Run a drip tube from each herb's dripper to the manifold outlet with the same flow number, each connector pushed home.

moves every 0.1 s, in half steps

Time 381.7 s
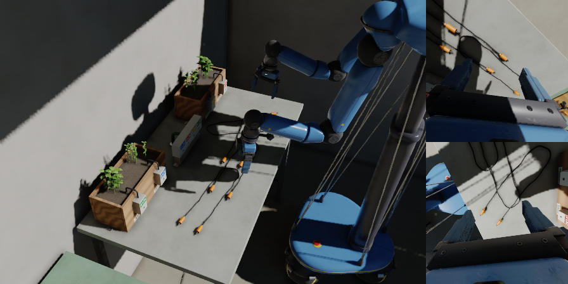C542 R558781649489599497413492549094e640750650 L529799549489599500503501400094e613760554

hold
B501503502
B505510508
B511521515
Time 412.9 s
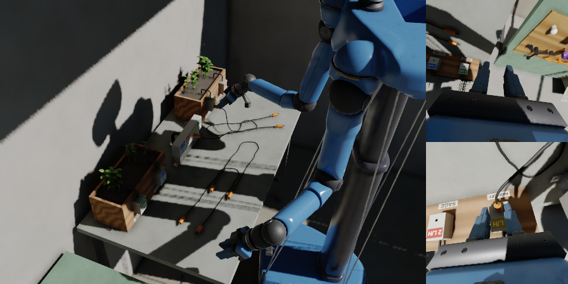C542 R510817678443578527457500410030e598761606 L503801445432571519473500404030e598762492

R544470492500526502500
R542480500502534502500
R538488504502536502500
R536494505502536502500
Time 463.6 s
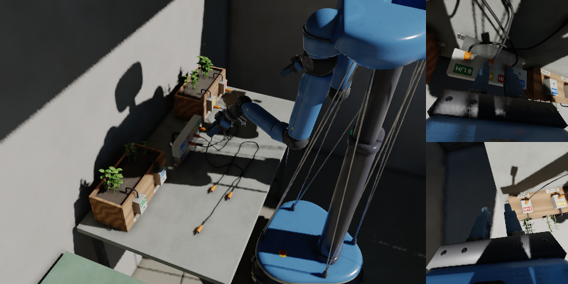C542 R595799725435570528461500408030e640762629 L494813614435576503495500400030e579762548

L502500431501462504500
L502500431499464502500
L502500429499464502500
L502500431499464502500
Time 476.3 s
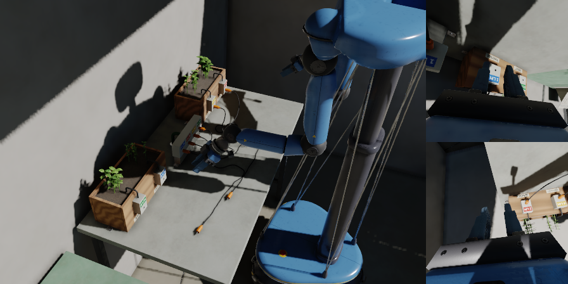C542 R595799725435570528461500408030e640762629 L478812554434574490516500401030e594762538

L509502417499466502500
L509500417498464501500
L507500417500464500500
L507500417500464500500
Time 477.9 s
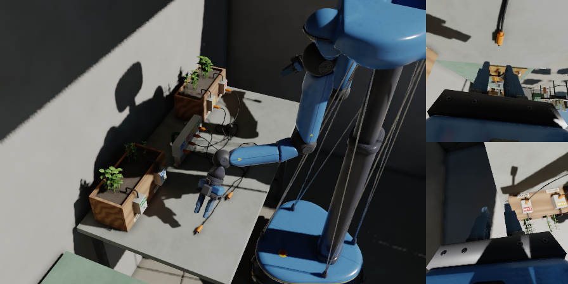C542 R595799725435570528461500408030e640762629 L486819498464577447583500444030e585762541

hold
hold
L499518502500498500500
L499540502500494500500
L499558502498492501500
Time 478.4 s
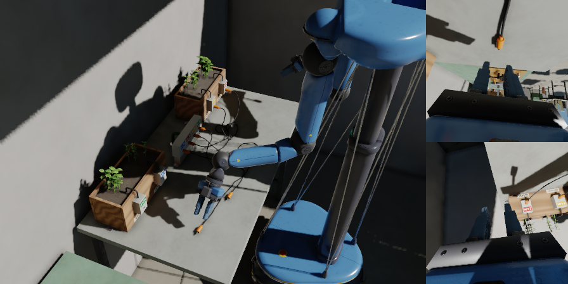C542 R595799725435570528461500408030e640762629 L485823498465577446584500445030e583762541

L499570502498490501500
L497564497
L495548489
L495530489
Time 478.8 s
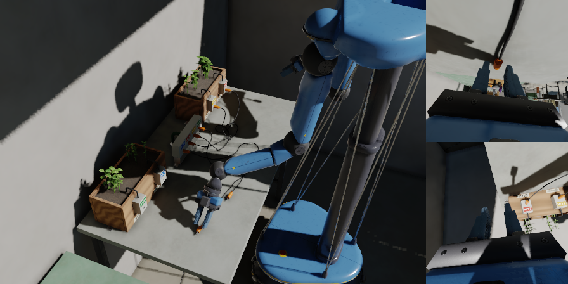C542 R595799725435570528461500408030e640762629 L484837497467576444586500449030e577762540

L496514493
L499504496
hold
hold
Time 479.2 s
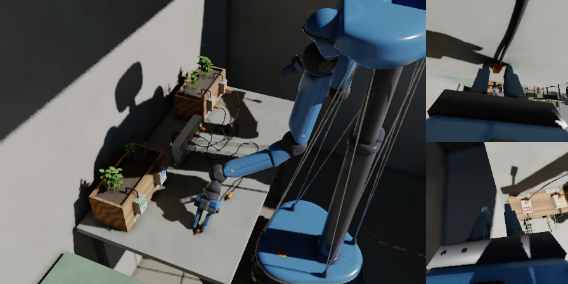C542 R595799725435570528461500408030e640762629 L484839496467576444586500449030e576762540

hold
L500500500500500500470
hold
hold
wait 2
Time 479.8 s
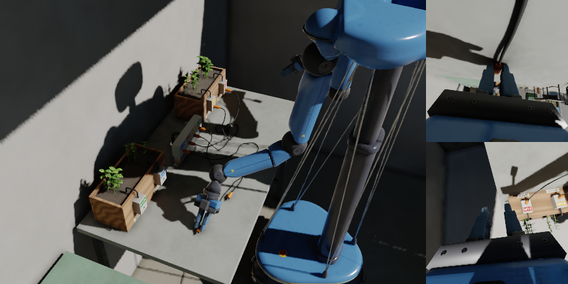C542 R595799725435570528461500408030e640762629 L484839496467576444586500449015e576762540

hold
hold
hold
L498490501
L496478501500504500500
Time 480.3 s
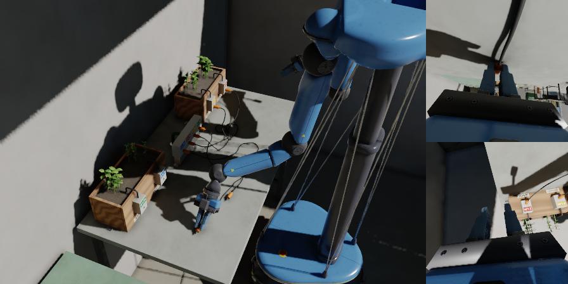C542 R595799725435570528461500408030e640762629 L484837497467576444586500449014e576762540

L495464503500512500500
L491454504499520502500
L489452505497528503500
L487454506497534503500
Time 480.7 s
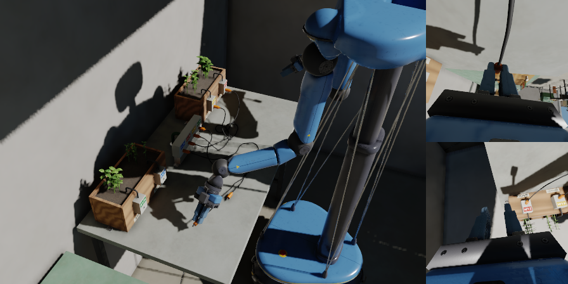C542 R595799725435570528461500408030e640762629 L482828498457575450575500434014e582762540

L484460508497536503500
L480462510497536503500
L474466511499536502500
L471472514499536502500
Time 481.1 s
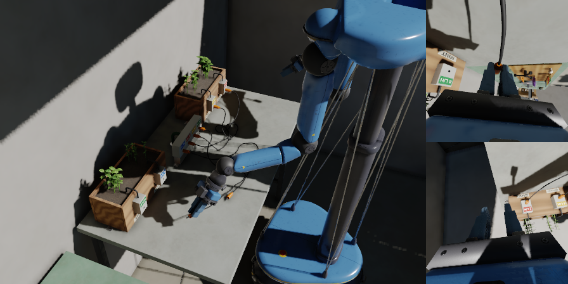C542 R595799725435570528461500408030e640762629 L477819500443574463555500416014e586762541

L469476516499536502500
L465480517499536502500
L463484518498536501500
L462486520500536500500
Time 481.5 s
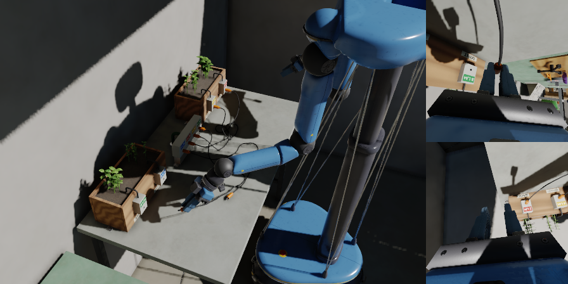C542 R595799725435570528461500408030e640762629 L469815504434573479530500404014e584762541

L462488520500536500500
L462488520499536498500
L464488520499536498500
L464488520501538498500
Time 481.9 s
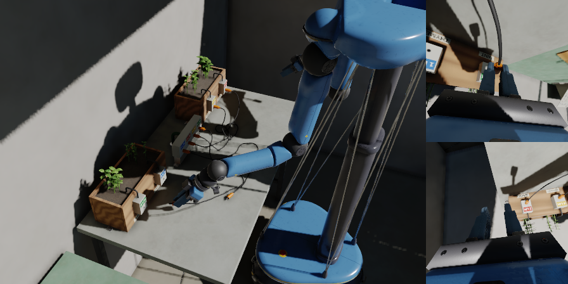C542 R595799725435570528461500408030e640762629 L460813509432573498502500400014e576762538

L464494522501538496500
L464496520499536496500
L466502519499534496500
L466506519499534496500
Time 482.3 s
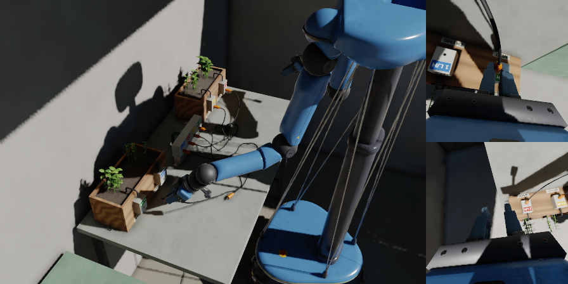C542 R595799725435570528461500408030e640762629 L452813513436575517475500403014e565760533

L468510519499528496500
L471512516499520498500
L478510512500512500500
L485506506500506500500
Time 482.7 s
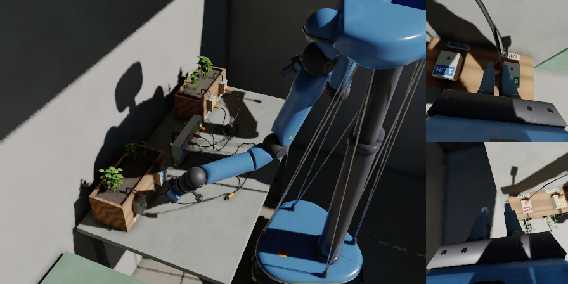C542 R595799725435570528461500408030e640762629 L446815517440576525462500408014e556757530

hold
L498498501
hold
hold
L496504493
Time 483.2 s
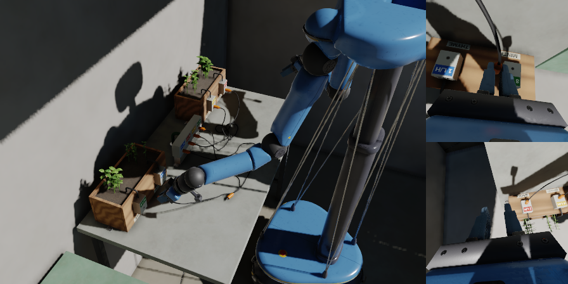C542 R595799725435570528461500408030e640762629 L446815517440576525461500408014e555757530

L490510486
L481516476
L475520467
L474522465
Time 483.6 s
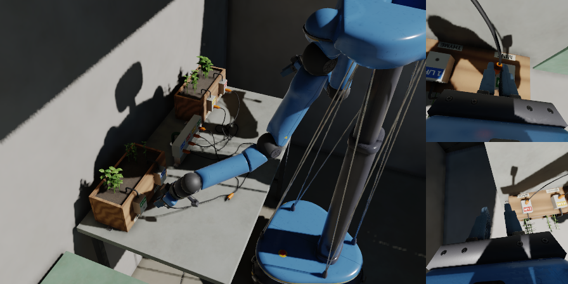C542 R595799725435570528461500408030e640762629 L442819512440576525461500408014e549754526

L475520469
L477512483499500498500
L480506495
L482500503
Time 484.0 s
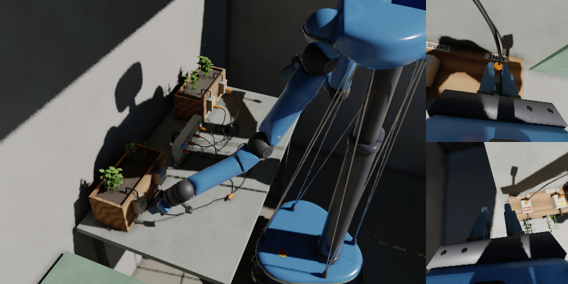C542 R595799725435570528461500408030e640762629 L437822508441576525461500408014e540749522

L485498506
L485498506501500502500
L485498506
L485498506501500502500
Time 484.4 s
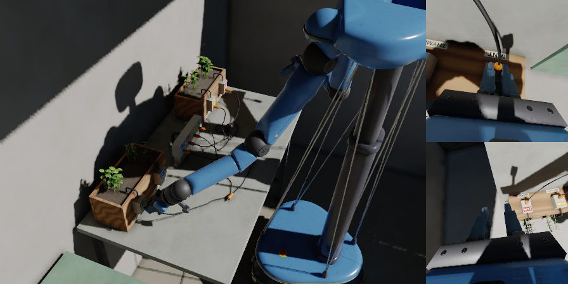C542 R595799725435570528461500408030e640762629 L434822509441576525461500408014e537747522

L481498507
L483498507499500504500
hold
hold
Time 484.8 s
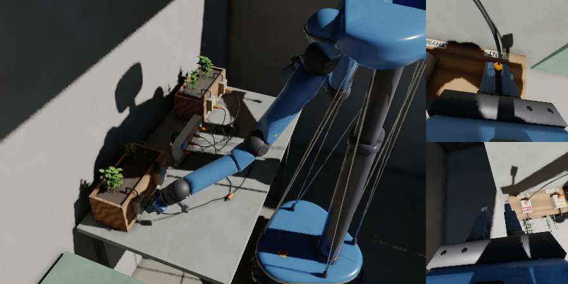C542 R595799725435570528461500408030e640762629 L433822509440576525461500408014e537746522

hold
L479496508501500504500
L470494512503500505500
L464492514502500508500
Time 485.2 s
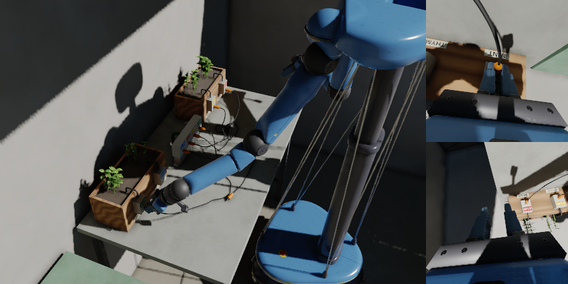C542 R595798725435570528461500408030e640762629 L433822509441576526461501408014e535745521

L458490515503500510500
hold
L464492512
hold
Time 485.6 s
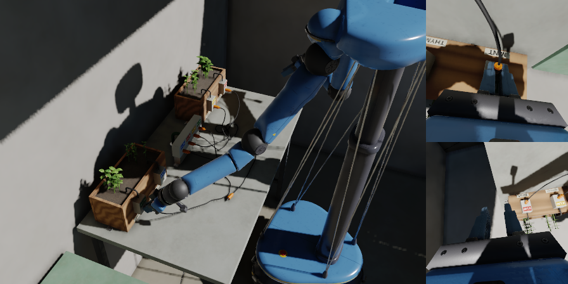C542 R596798724435570528461500408030e640762629 L432822510440576526461501408014e534744521

hold
hold
L464490514
L461490517
hold
